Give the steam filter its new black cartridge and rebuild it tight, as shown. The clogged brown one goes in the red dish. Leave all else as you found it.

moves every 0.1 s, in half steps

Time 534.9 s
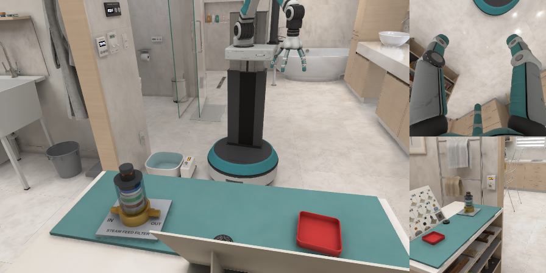C527 R606576596500600500595500468158t500410647i585472647m553573647r447573647l415472647e577467682

R499498504
B501500500
B503500500
B507500501
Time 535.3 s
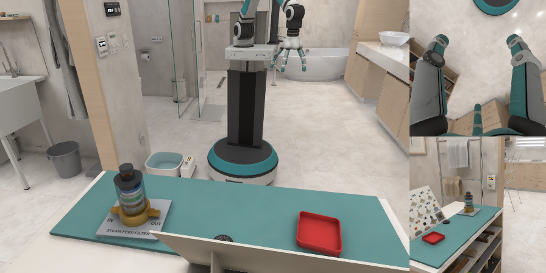C527 R606576595500600500595500468158t500410647i585472647m553573647r447573647l415472647e577467681

B510501501
B513501501
B517501501
B520501502
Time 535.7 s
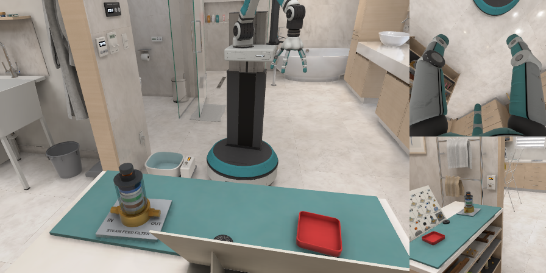C527 R605576589500600500595500468158t500410647i585472647m553573647r447573647l415472647e575467676

B523502502
B526502502
B529502502
B532502502
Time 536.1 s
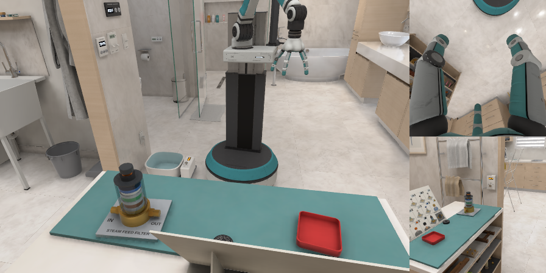C527 R603576578500600500595500469158t500410647i585472647m553573647r447573647l415472647e573467665

R497498501 B535502503
B537502503
B539503503
B542503503
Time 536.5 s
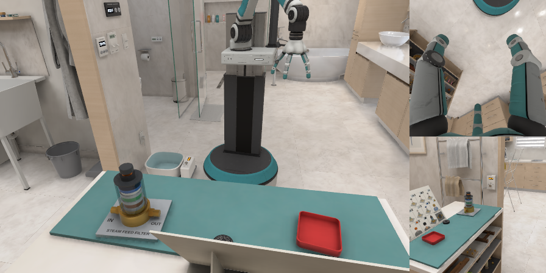C527 R600576561500600500595500470158t500410647i585472647m553573647r447573647l415472647e569467649

B544503503
B546503504
B548503504
B550503504
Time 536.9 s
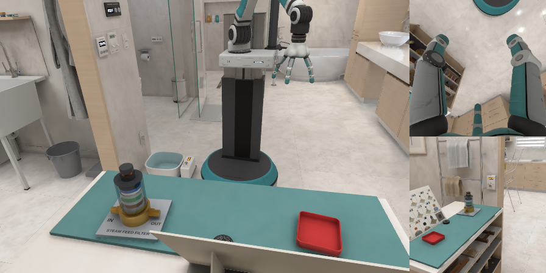C527 R596576541500600500596500471158t500410647i585472647m553573647r447573647l415472647e565467629

B551503504
B552504504
B554504504
B555504504
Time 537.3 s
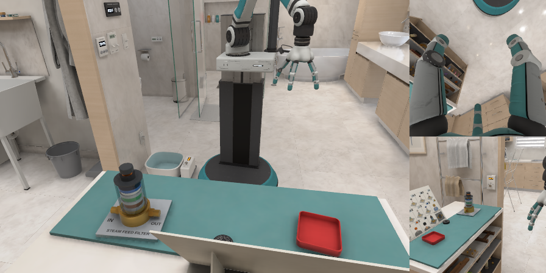C527 R593576519500600500596500472158t500410647i585472647m553573647r447573647l415472647e560467606

B555503505
B556503505
B557504504
B557504504
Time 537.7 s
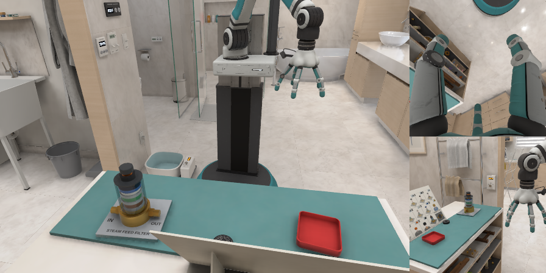C527 R589576495500600500596500473158t500410647i585472647m553573647r447573647l415472647e556467582

B556504505
B556504505
B556504504
B555504504
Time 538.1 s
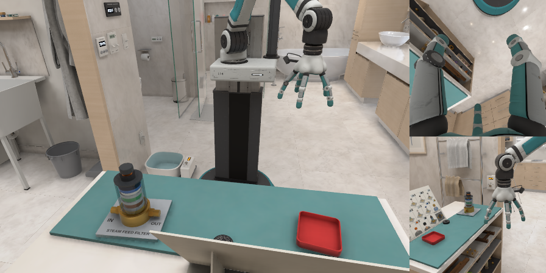C527 R586576471500600500597500475158t500410647i585472647m553573647r447573647l415472647e551467557

B554504504
B554503504
B553503504
B551503504
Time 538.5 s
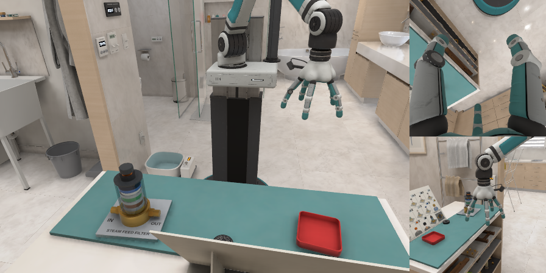C527 R584576448500600500597500476158t500410647i585472647m553573647r447573647l415472647e548467534

B549503504
B547503504
B546503504
B544503504
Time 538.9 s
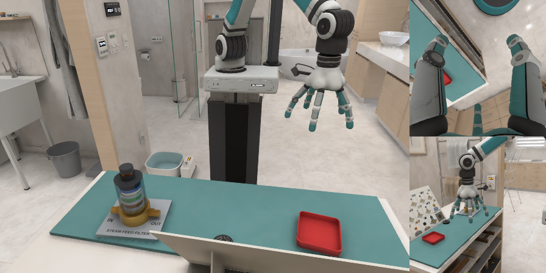C527 R582576428500600500597500477158t500410647i585472647m553573647r447573647l415472647e545467513

B541503503
B539503503
B537503503
B534502503
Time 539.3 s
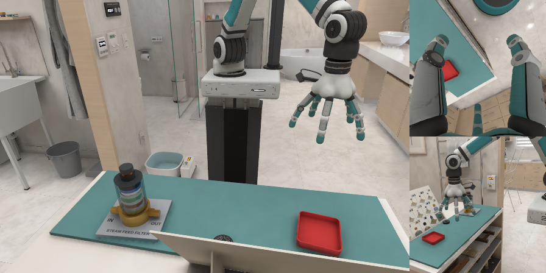C527 R581576411500600500598500478158t500410647i585472647m553573647r447573647l415472647e542467496

B531502502
B528502502
B526502502
B523501502
